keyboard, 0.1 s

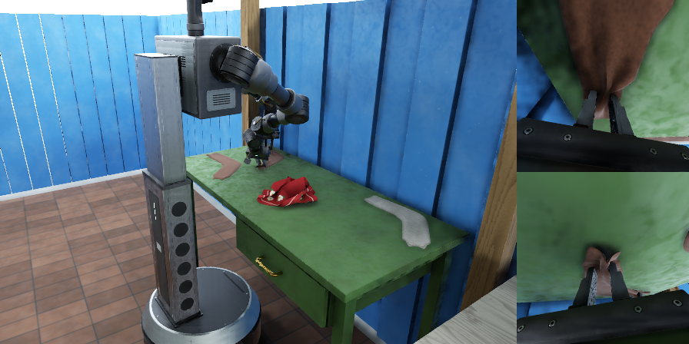R 21 651 1784, 23 81 54, -92 0 39, 21. L 57 652 2062, -4 96 27, -99 0 -16, 21. Base. Camera 1448, 0 36 93, 100 0 0

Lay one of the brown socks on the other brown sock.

R> x10 L> x10
